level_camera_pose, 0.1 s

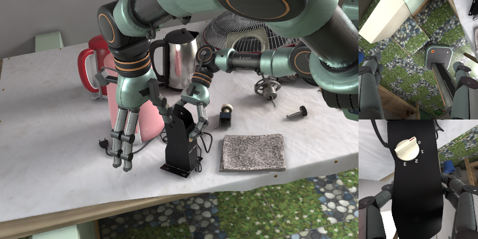R -69 861 1139, -42 64 -64, 83 0 -55, 66, tips 0 -42 145, 12 41 147, -12 42 147. L -111 541 699, 0 100 0, 52 0 85, 126, tips 0 75 145, 12 -74 147, -12 -74 147. Camera 1004, -5 58 81, 100 9 0
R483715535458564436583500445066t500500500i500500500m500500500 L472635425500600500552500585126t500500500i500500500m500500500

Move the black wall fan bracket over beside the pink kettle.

R483715535457564436583500445052t500532492i500471494m500471494
